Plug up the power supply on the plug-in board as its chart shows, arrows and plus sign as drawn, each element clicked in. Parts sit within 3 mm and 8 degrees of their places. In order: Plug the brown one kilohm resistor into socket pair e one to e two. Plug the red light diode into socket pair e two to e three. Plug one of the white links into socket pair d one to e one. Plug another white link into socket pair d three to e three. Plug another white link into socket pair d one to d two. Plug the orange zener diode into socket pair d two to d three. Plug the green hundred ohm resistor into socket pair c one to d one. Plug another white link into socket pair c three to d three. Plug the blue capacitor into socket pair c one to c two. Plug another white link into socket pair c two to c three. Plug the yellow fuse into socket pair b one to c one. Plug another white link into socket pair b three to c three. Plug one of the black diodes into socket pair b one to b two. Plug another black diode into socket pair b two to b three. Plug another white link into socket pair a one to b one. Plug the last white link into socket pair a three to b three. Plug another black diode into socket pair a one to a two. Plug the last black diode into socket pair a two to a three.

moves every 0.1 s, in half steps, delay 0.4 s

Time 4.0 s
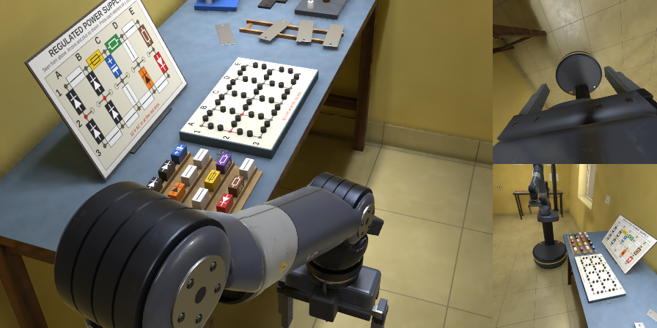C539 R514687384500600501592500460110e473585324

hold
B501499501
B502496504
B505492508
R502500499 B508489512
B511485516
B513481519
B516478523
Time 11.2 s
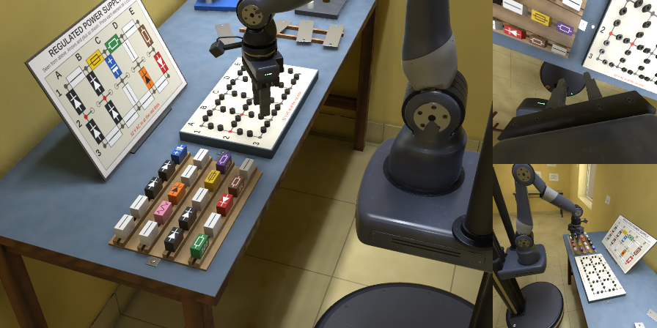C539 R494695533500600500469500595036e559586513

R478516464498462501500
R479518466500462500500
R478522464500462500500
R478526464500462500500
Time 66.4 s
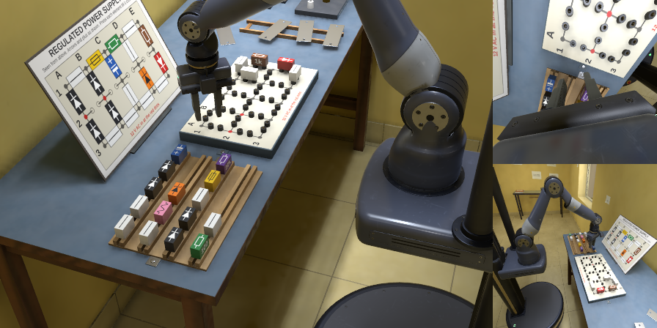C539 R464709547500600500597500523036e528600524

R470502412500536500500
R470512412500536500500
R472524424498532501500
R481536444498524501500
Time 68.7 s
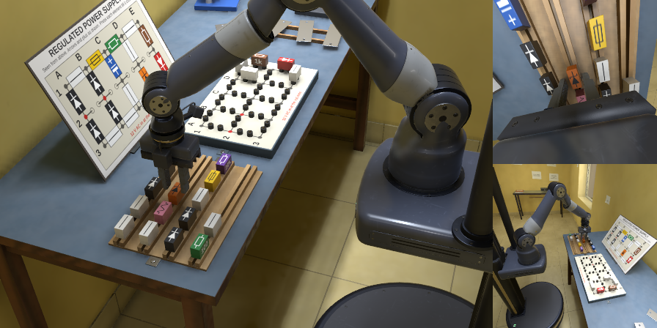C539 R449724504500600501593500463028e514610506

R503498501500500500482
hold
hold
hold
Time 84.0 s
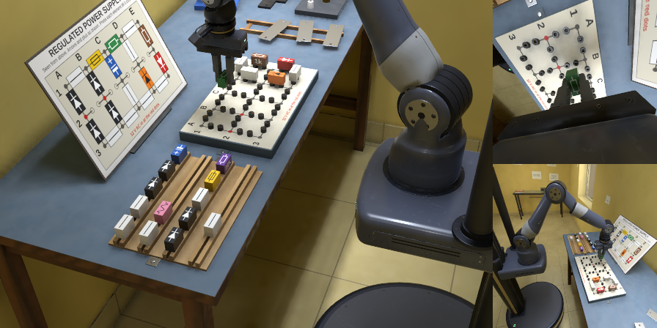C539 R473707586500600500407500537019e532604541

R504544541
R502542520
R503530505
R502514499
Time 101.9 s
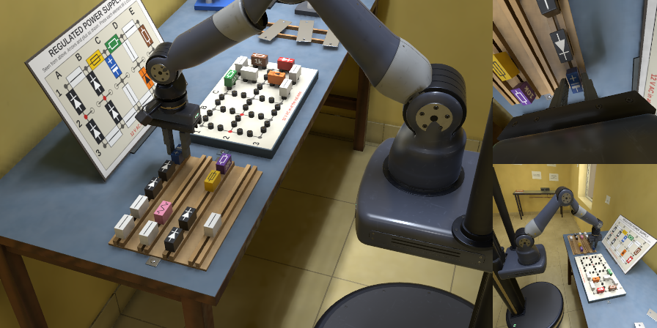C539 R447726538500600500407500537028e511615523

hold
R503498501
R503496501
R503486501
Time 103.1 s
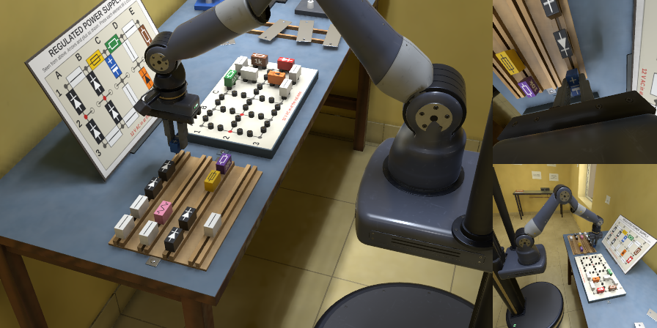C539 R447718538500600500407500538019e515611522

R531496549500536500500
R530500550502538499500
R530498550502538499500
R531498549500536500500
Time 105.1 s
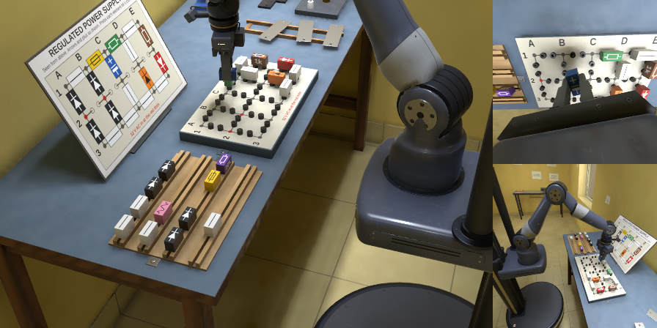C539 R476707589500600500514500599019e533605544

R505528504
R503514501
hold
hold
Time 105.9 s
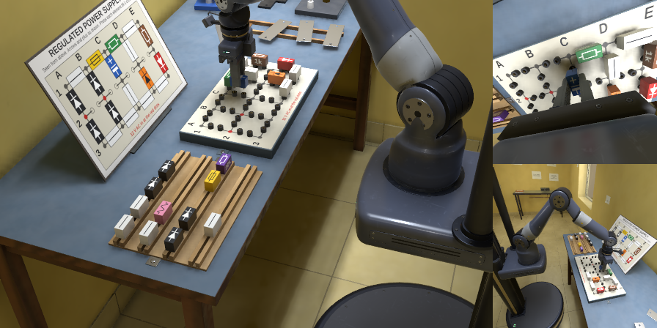C539 R481718598500600500537500593019e531610551

R502524499
R502526499
R502530499
R503526501
R503524501500500500500
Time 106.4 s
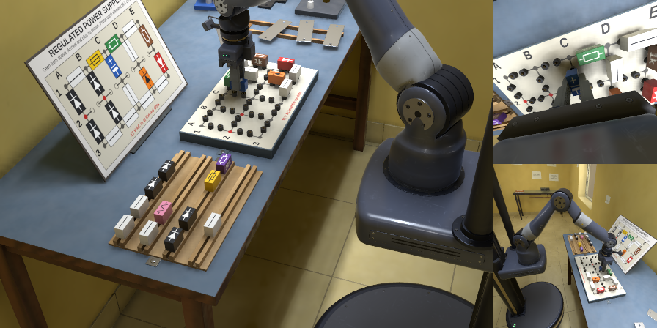C539 R480721598500600500537500593019e530611552

R502508499
R502494499
R502490499
hold
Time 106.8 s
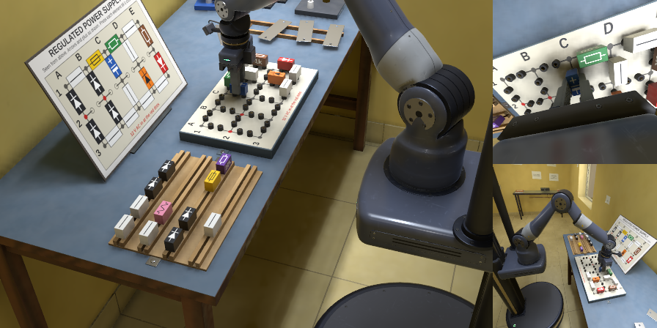C539 R480723598500600500537500593019e529613553

hold
R503490501500500500510
hold
R502496499
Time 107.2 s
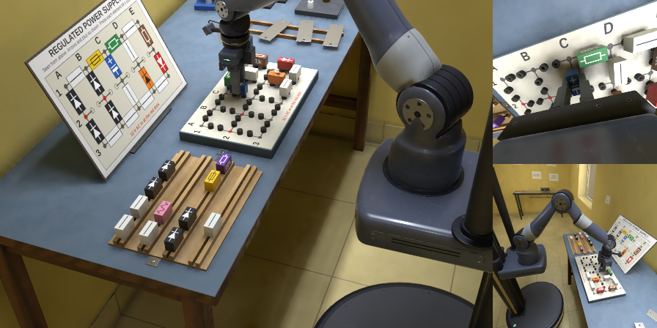C539 R480723598500600500537500593019e530612552

hold
R502494499500500500507
R502484499
R502466495500498500500
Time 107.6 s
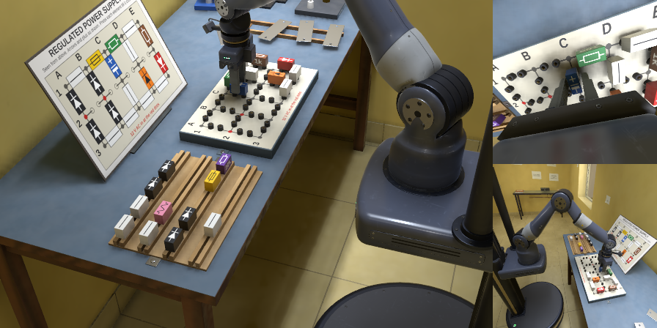C539 R481722598500600500537500593029e530612552

R500448488500496500500
R499446473500490500500
R497458454500482500500
R495474432500474500500
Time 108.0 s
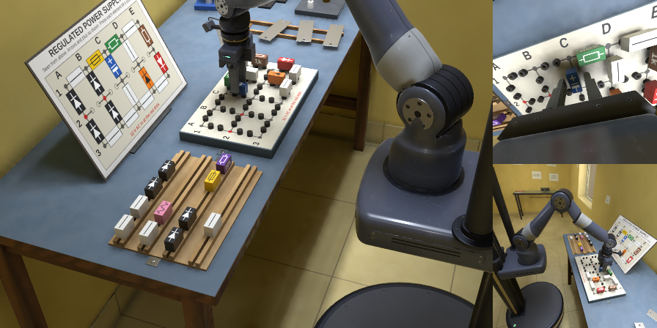C539 R480720598500600500537500593036e531611552

R493490417500468500500
R490498407500464500500
R490500403500464500500
R491498400500464500500
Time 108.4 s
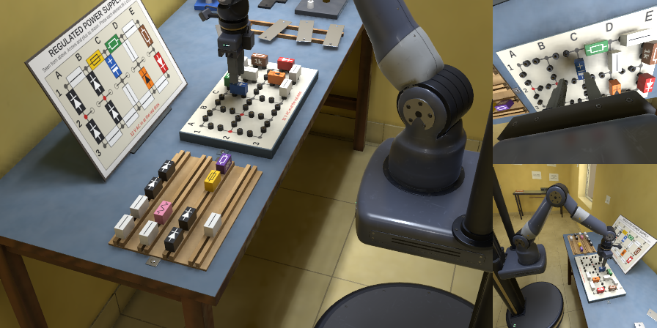C539 R480710592500600500529500596036e534605546

R490498403500464500500
R490500403498462501500
R490500403498462501500
R490498403500462500500
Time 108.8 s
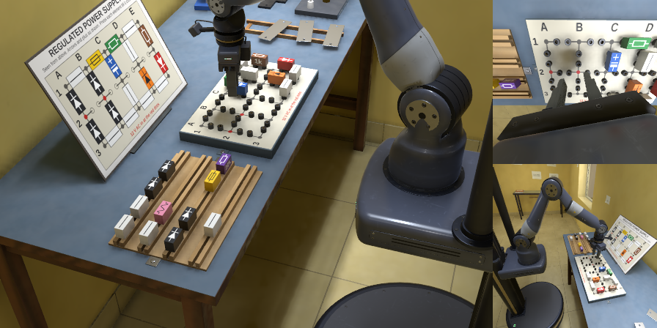C539 R478709573500600500504500600036e535600535

R491498405499464498500
R491498405497464499500
R491500405498464501500
R490500403500462500500
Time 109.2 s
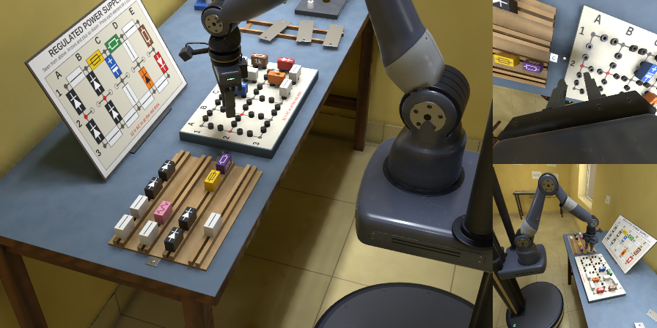C539 R476709552499600500476499597036e536596525

R490498403500462500500
R491498405498464501500
R491500405498464501500
R491500405500464500500
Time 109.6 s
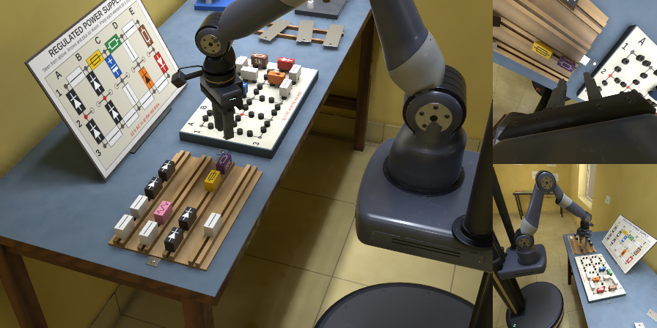C539 R474709531500600500451500587036e536595517

R491500405499462498500
R492504406497464499500
R489510408498464501500
R491522421498470501500
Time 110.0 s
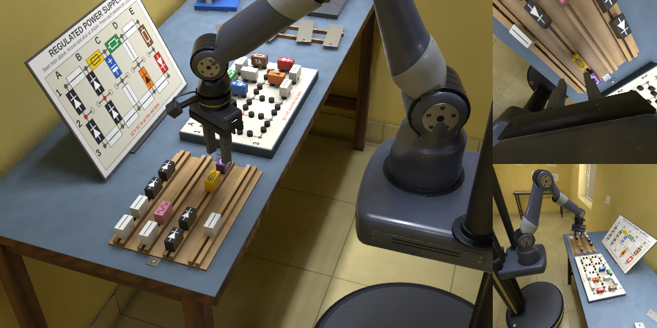C539 R472709512500600501431499573036e535594508

R494536439498478501500
R499540464500486500500
R500532484500492500500
R501518497
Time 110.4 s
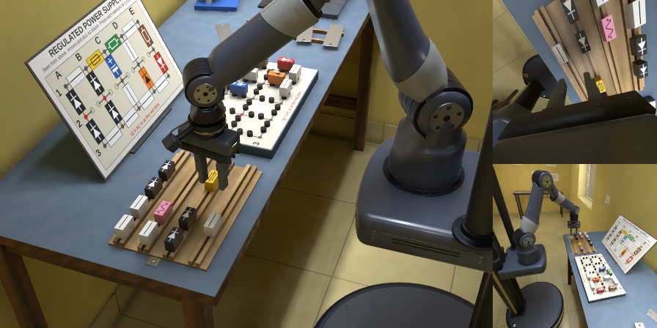C539 R469710489500600501412500548036e533596500

R501508502
hold
hold
hold
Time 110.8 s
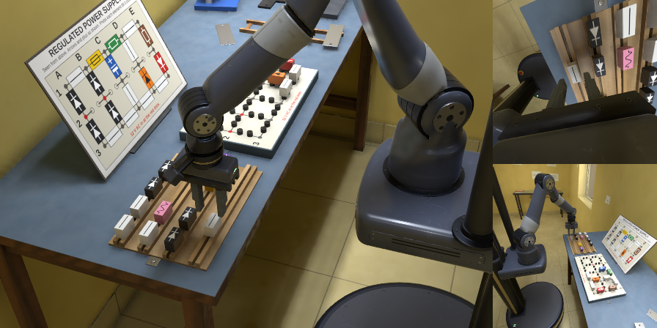C539 R469717479500600501407500537036e527600494

R503516501
R503534501500500500492
R503540501
R504536503
R504522503
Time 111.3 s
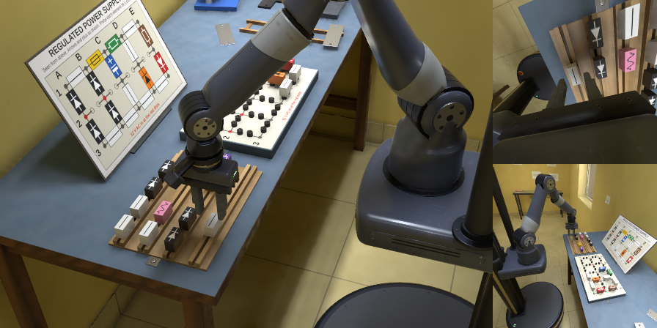C539 R468719479500600500407500537036e527601494

hold
hold
R501498502498500501482
hold
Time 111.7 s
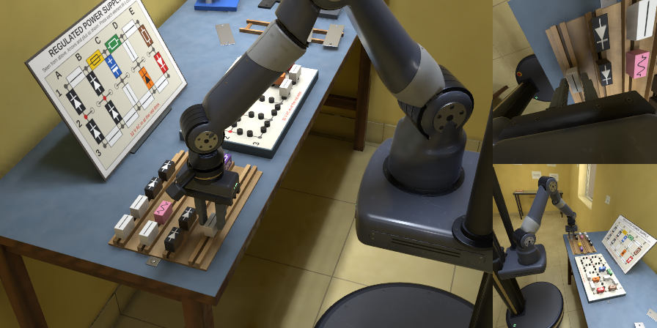C539 R469726479500600501407500537028e522604493

hold
hold
hold
R502488499
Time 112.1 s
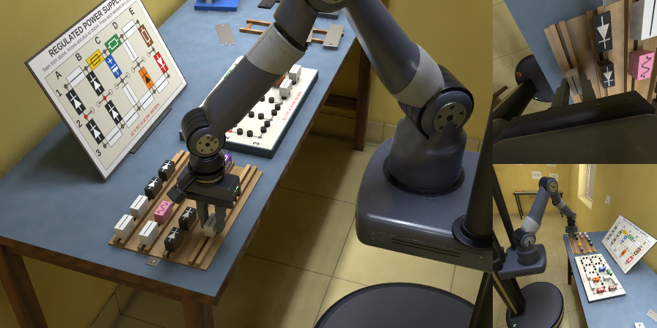C539 R469728479500600500407500537020e522604493

R503472501
R502444504500502500500
R503424510500504500500
R508418523500508500500
R513428541500516500500
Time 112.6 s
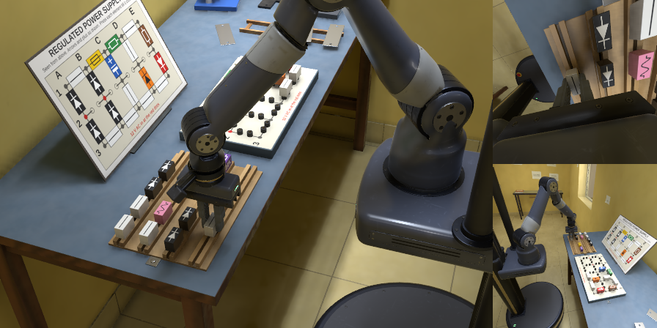C539 R469727479500600500407500537019e522604493

R520454562500524500500
R523480579500530500500
R527494590500536500500
R527498595502538499500
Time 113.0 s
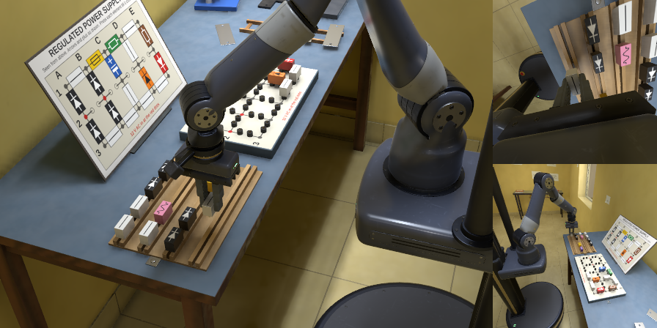C539 R469713481500600500408500540019e531598496

R528498597502538499500
R528500597500540500500
R528500597500540500500
R528498597502538499500
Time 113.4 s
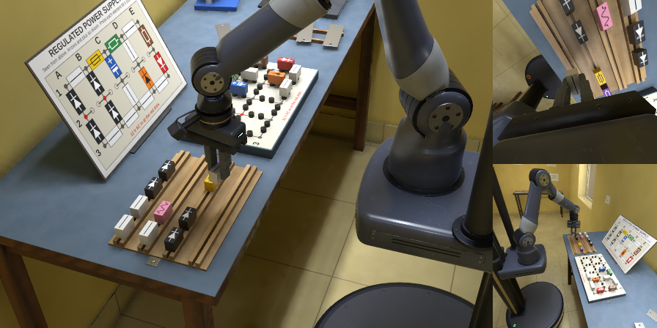C539 R473707497499600499419500559019e538593504

R529498598502538499500
R528500597502540499500
R529500598500540500500
R528500597500538500500
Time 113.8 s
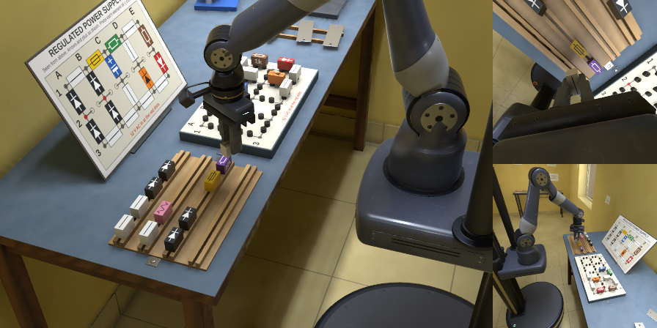C539 R479707518500600499440500580019e541592511

R528500597503538501500
R528498597503538501500
R528498597502540499500
R527500595500540500500
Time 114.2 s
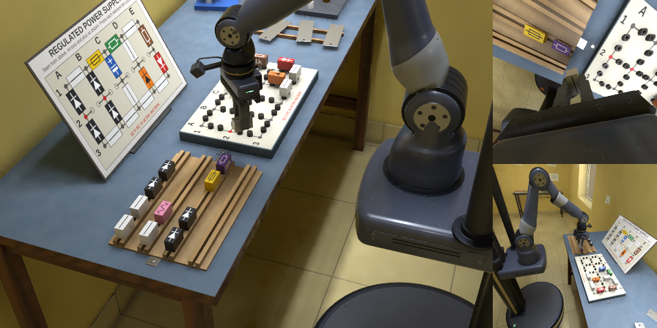C539 R484707539500600499466501594019e544591519

R526500598500540500500
R527500595502538499500
R526504589502536499500
R524512581500532500500
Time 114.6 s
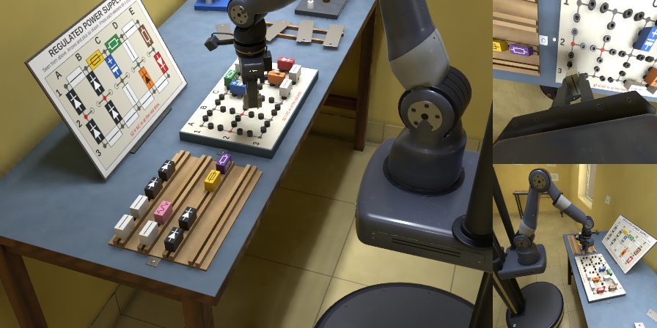C539 R490707560500600500494500600019e545593527

R517532561500524500500
R513548541502516499500
R507544521503508501500
R503532505
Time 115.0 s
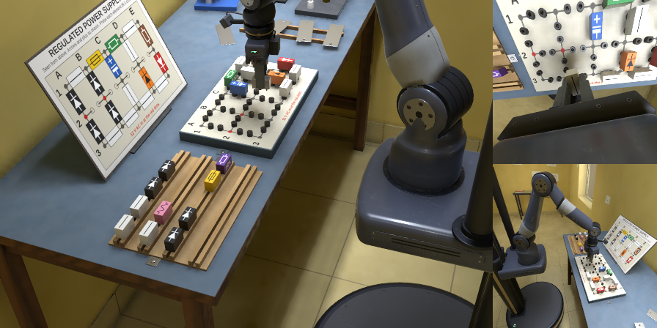C539 R495707579500600500520500598019e545596537

R502516499500502500500
hold
hold
hold
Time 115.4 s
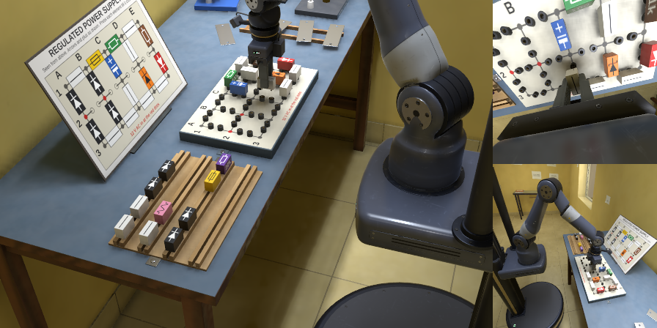C539 R498715591500600500536500593019e542601545

hold
hold
R499500498
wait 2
R502498499
hold
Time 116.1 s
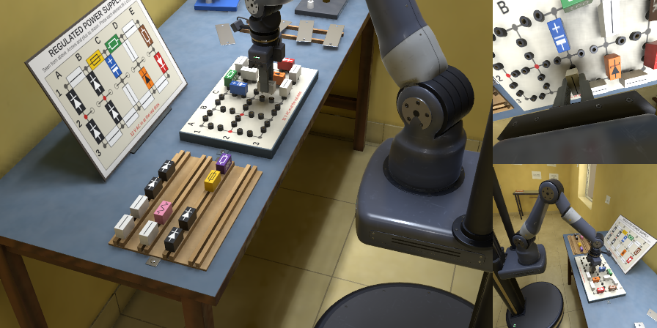C539 R498718591500600500537500593019e541602546

R502500499
R502506499
R503514501
R503518501
R500522500
R500528500
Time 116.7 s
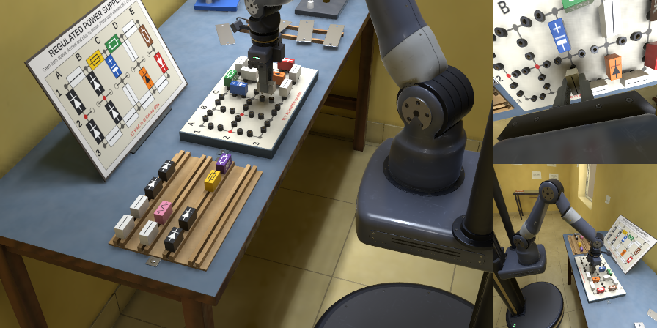C539 R498718591500600500537500593019e541602546

R502530499
R500528500
R500526500
R502510499
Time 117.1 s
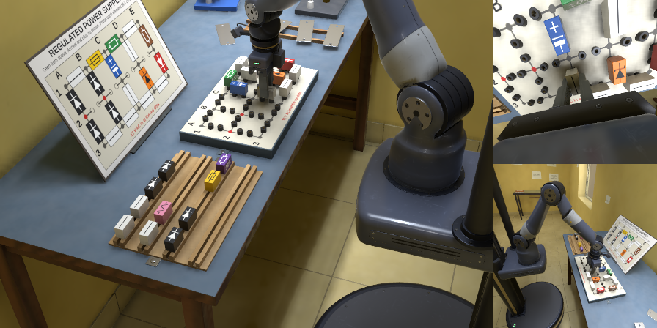C539 R498723591500600500537500593019e539603548

R502496499
R502492499
hold
hold
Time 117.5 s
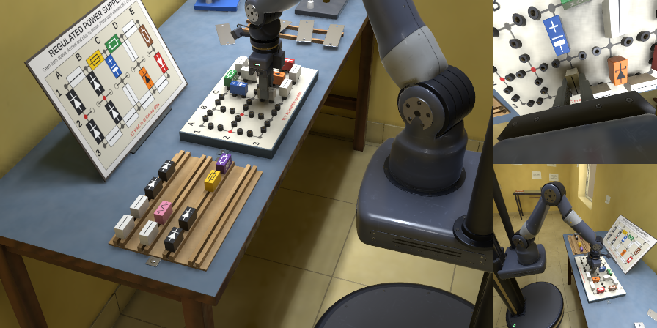C539 R498723591500600500537500593019e539604548

R500492500500500500510
hold
R502494499
hold
R502494499500500500507
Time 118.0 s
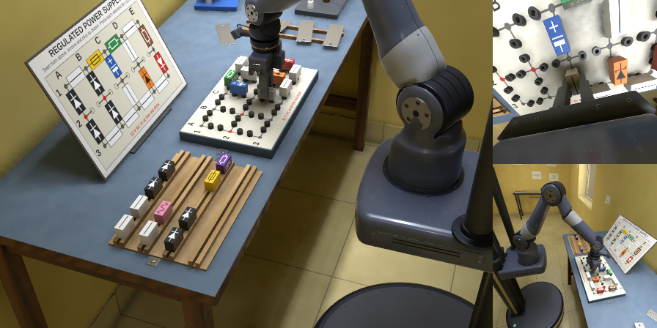C539 R498723591500600500537500593019e539604548

R502482499
R500466496500502500500
R496448489500506500500
R490448474500514500500
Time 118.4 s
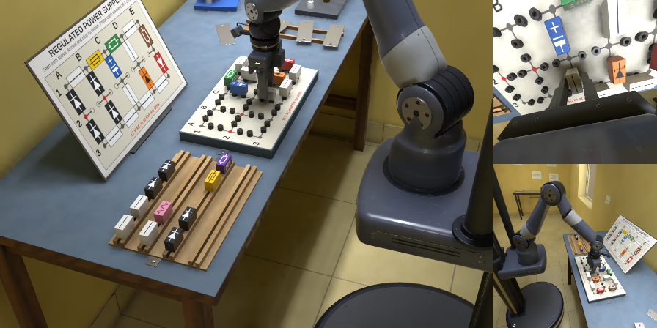C539 R498722591500600500537500593033e539603548

R485462456500526500500
R479480441500534500500
R476492436500536500500
R473498435500538500500
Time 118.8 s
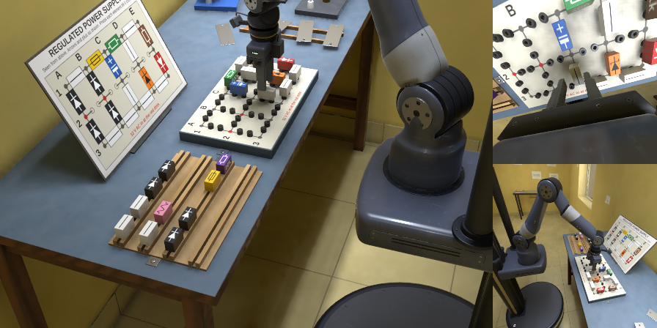C539 R497713589500600500540500592036e542600544

R473500435500538500500
R475500434501538502500
R475498434501538502500
R474498432498540501500
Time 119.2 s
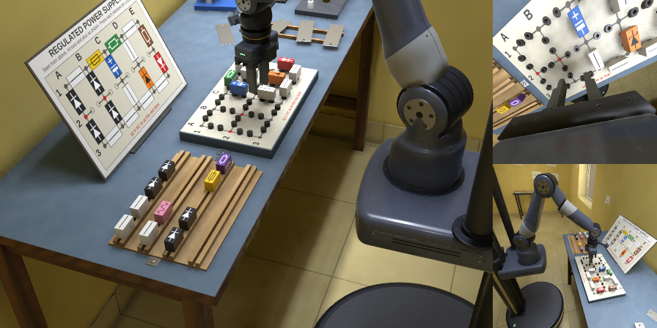C539 R492710577500600500561500579036e543596537

R473500435498540501500
R475500434500538500500
R475498434500538500500
R473498435498540501500
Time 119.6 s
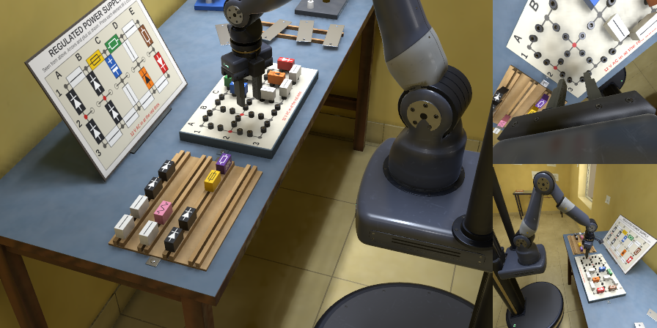C539 R487709562500600501581500558036e541595530

R473500435498540501500
R473500435500538500500
R475498434500538500500
R475500434501538502500
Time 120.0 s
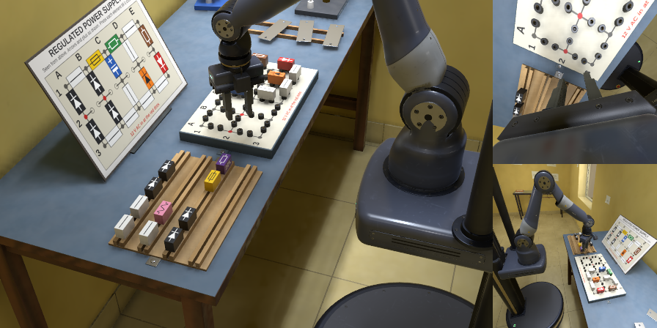C539 R481709548500600500595500532036e539594524

R476500436499538503500
R474504436498538501500
R473512435500540500500
R477524442500536500500
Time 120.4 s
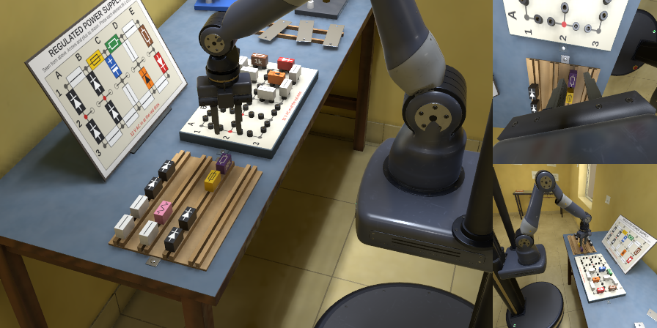C539 R475709533500600500600500504036e537594518

R483534452498528501500
R489538467498520501500
R494534485
R498522496
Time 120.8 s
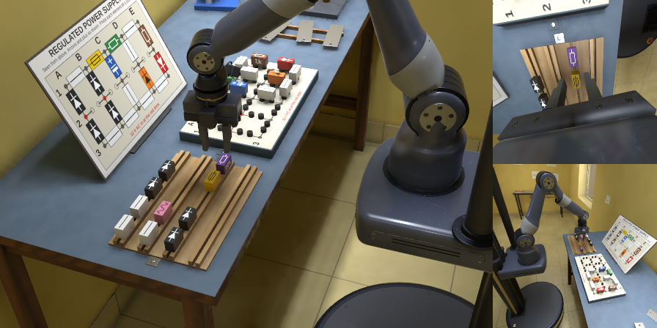C539 R469712519500600501597500475036e533596513

hold
R503500501
hold
hold
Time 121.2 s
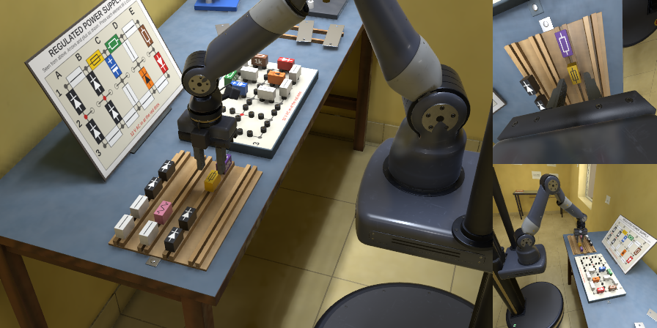C539 R467719513500600500593500464036e527600510

R503498501500502500500
R503502501
R501516502
R501530502500500500492
R501536502
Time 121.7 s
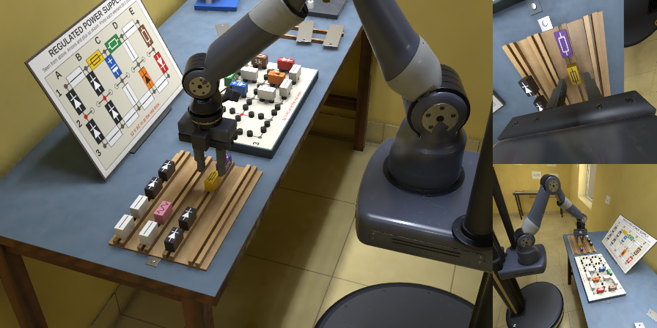C539 R467720513500600500593500464036e526600510

R501536502
R501522502
hold
hold
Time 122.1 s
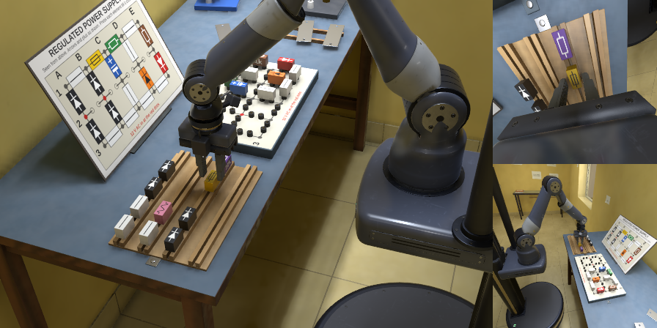C539 R467724513500600500593500463028e524602510

R502498499500500500482
hold
hold
hold
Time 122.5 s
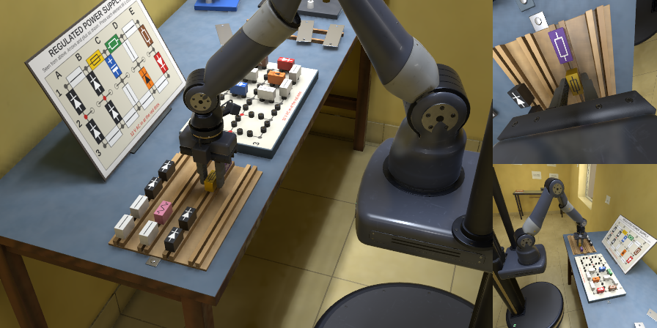C539 R467728513500600500593500463028e521604511

R503496501
R503486501
R501472502
R502446504
R503424510
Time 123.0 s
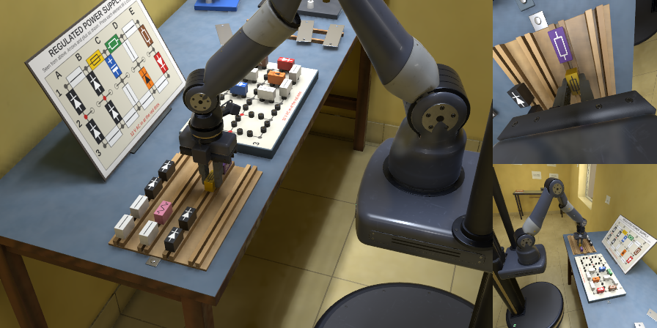C539 R467728513500600500593500463019e521604510

R504418523
R504428541
R503452564
R503478585
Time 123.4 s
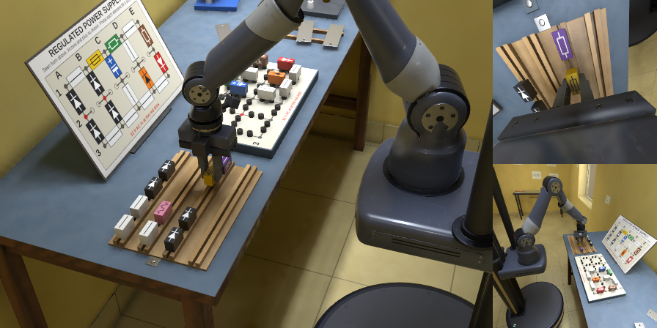C539 R467722513500600500593500463019e524601510

R503492601
R505498609
R504500616
R504500616
